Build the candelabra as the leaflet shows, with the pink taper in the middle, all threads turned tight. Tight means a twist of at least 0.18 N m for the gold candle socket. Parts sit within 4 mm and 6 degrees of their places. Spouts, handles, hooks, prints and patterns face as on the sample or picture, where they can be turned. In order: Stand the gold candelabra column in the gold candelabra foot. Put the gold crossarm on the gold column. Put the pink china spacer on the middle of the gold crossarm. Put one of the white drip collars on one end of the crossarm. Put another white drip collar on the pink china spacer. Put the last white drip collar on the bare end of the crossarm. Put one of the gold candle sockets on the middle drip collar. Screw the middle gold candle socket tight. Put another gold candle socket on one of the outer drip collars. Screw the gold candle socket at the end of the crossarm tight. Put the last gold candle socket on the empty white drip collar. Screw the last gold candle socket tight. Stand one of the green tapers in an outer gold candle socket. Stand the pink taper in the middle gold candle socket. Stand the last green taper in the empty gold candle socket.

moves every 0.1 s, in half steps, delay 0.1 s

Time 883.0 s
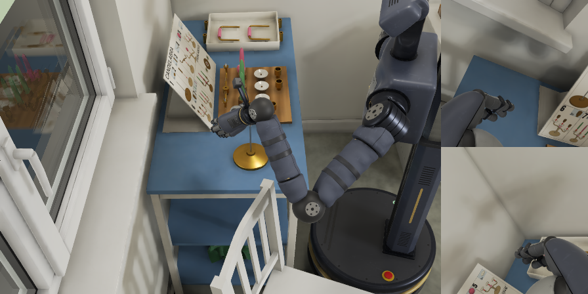C545 R541716669412543479481509598096t515488623i521606624m504606625r487607622l472604602e662701682 L491775555500555584587458527096t515512623i521394624m504394625r487393622l472396602e547794473

hold
R500496500 L500496500
R500486500e500488500 L500486500e500488500
R500474500e500472500 L500474500e501474499
R501464501e500462500 L500462500e501462499
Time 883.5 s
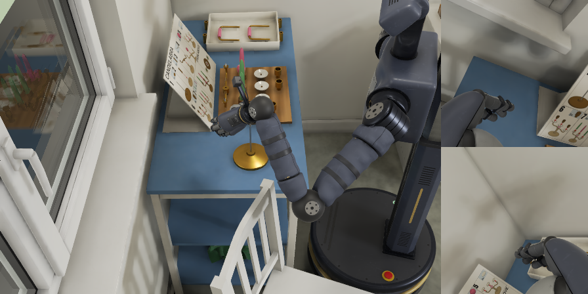C545 R540714669412543479481509598096t515488623i521606624m504606625r487607622l472604602e662700682 L491773555500555584587458527096t515512623i521394624m504394625r487393622l472396602e547793474

R503454500e501458499 L501454499e499456501
R501446499e500456497 L500448500e495454503
R500452500e499458499 L501452501e496456502
R500460500e500460500 L501458501e500458500
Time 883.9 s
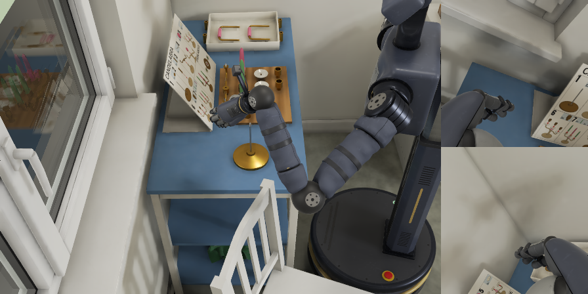C545 R541703669412543479481509598096t515488623i521606624m504606625r487607622l472604602e662691682 L491762555500554584587458527096t515512623i521394624m504394625r487393622l472396602e547784474

R500460500e500458500 L500460500e501460499
R500458500e500458500 L500460500e500460500
R500458500e500460500 L500460500e500460500
R500462500e500460500 L500462500e501462499
